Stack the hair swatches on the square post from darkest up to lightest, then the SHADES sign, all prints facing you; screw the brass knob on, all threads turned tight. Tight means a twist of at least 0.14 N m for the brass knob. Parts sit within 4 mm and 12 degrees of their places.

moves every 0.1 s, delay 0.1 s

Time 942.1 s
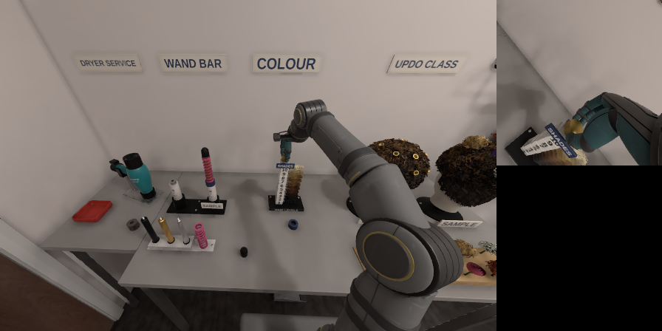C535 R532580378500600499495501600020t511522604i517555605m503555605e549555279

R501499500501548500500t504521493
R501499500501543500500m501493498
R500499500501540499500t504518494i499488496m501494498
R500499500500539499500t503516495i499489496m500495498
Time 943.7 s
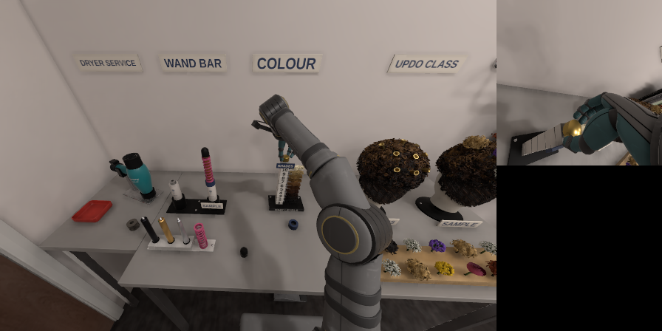C535 R533580378499600499571501571034t512516605i519563606m503563605e542559289

R500500499501423500500e531495477
R500499500502423500500
R501498501502423501500t500506500i500494500m500495500
R502496501502422502500t500509500i500489500m500489500
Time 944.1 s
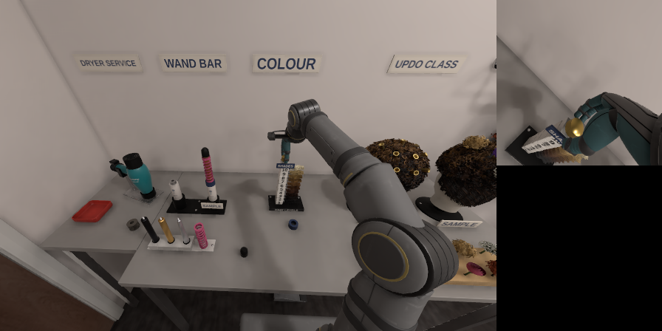C535 R532580378501600498499502600038t512514605i518564605m503564605e550556279

R502497501502431502500t501504500i500498500m500499500
R503499501501450502500t501510498i500494498m500497499
R502501501t500499500i500496500m500496500
R501501501500489501500t500506499i500494499m500496499
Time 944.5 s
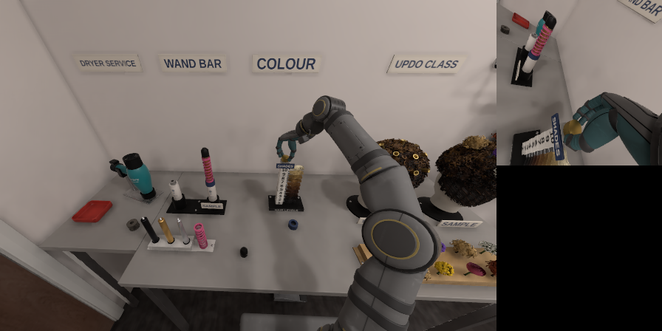C535 R532580378500600500433501574026t513520605i518558605m503559605e560565290

R501500501500503500500t500513497i500491498m500495499
R501501500500516500500t501522493i499486496m500495498
R501500500500527500500i499487496e498484475
R501500500500534500500t501522493i499486496m500494498
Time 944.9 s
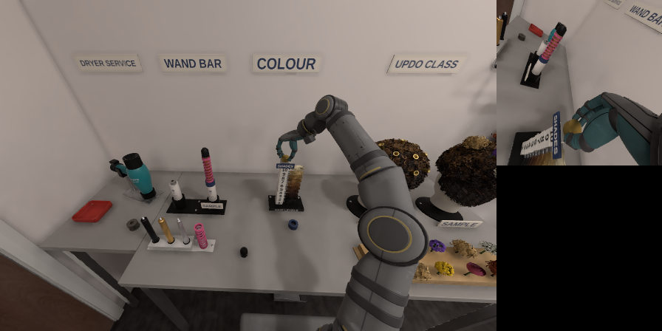C535 R532580378500600500429500571021t513522604i518555605m503555605e561566291

R500500501500537500500t502521493i499486495
R501500501500538500500
R501500501500539500500
R501499501501539500500
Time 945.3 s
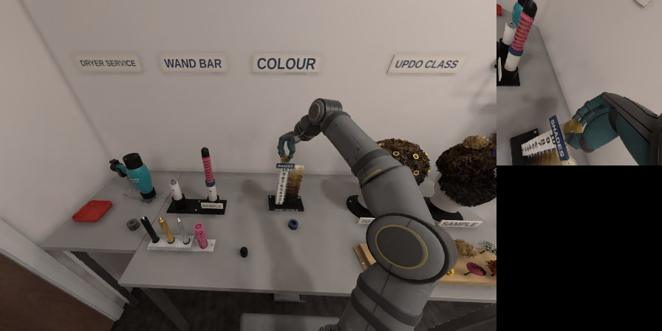C535 R532580378500600499459501591020t512522604i518555605m503555605e558560283

R501499500501539500500
R501499500501539500500
R501499500500539500500
R501499500500539500500
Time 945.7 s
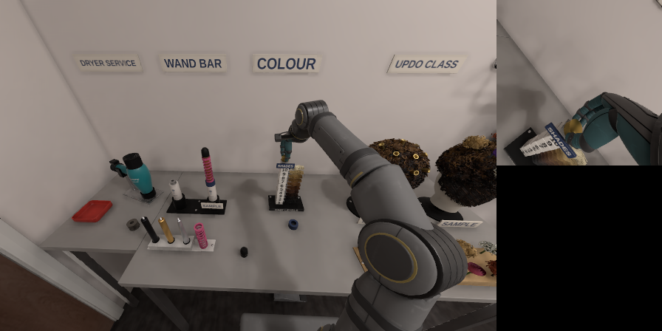C535 R532580378500600500498500600020t512522604i517555605m503555605e550555278

R501499500500539500500
R501499500501538500500
R501499500501538500500
R501499500500539500500
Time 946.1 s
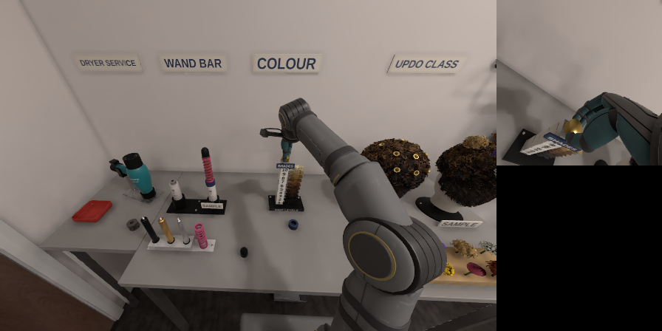C535 R532580378500600499533501595020t512523604i517555605m503555605e545555280

R501499500500539500500
R501499499500539500500
R501499499500539500500
R502499499500539500500t506520493i499485495
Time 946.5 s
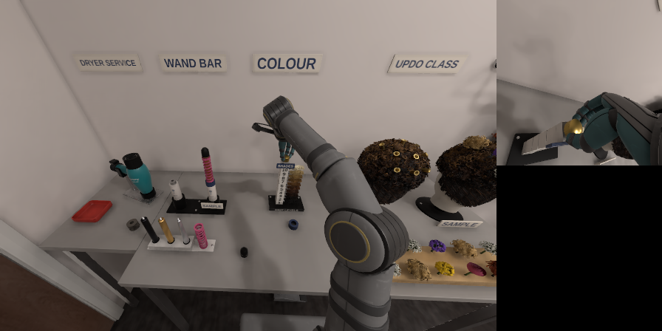C535 R532580378500600500570501571020t510523604i518555605m503556605e541558288

R502499499500534500500t504511497i499492498m500496499
R502499498500525499500t502501500i500499500m500499500
R501499499500496500500t502499500i500501500m500501500
Rt502499500i500502500m500502500
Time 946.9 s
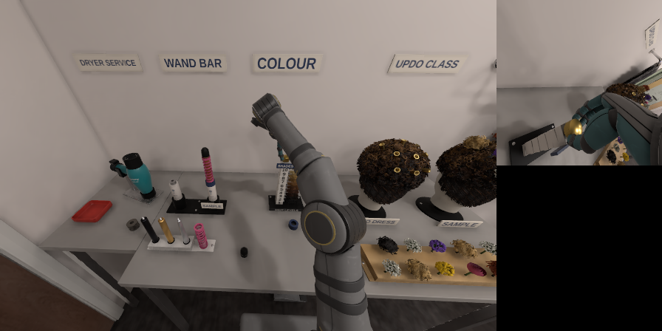C535 R533580378499600500591501542021t508522604i518555605m503556605e535565297

Rt502499500i499502500m500502500
R500500500t501498500i499503500m500503500
Rt501493500i499508500m500507500
Rt502494501
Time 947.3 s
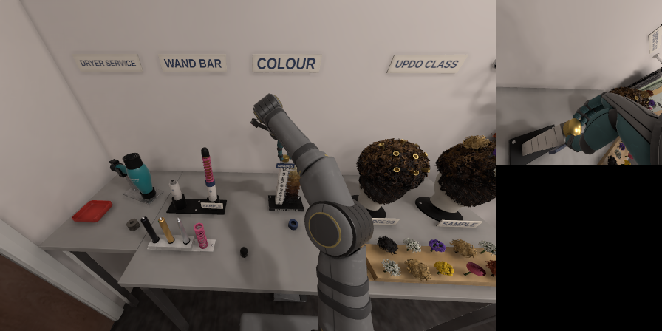C535 R532580378499600500586501550026t510520604i518558606m503558605e537563295

Ri500505500
hold
R501500500500501500500
R501500500500502500500
hold
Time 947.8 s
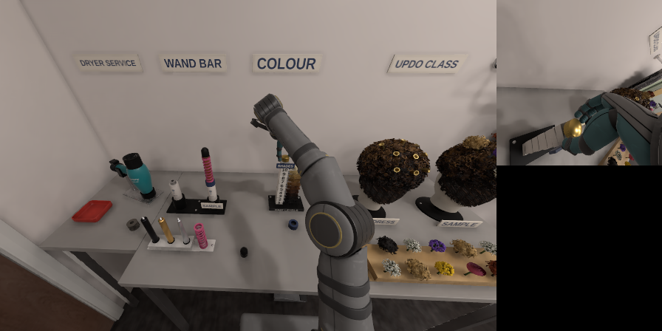C535 R532580378499600500586501551038t512514605i517565606m503565605e537563295

R501500500500499500500
R501499501500485500500
R501499500500465500500
R500499500500449500500
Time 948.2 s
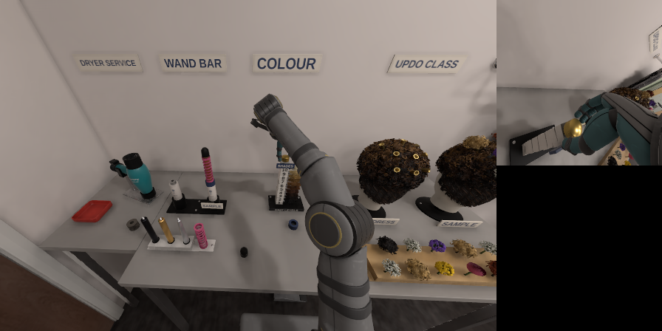C535 R532580378500600500585501552038t512514605i517565606m503565605e537562294

R500499499501439501500t501504500i500498500m501499500
R499500499501435501500t501508500i500493500m501493500
R500500500501434501500i500489500m500489500e523491473
R501499500502446500500t500506500i500494500m500495500
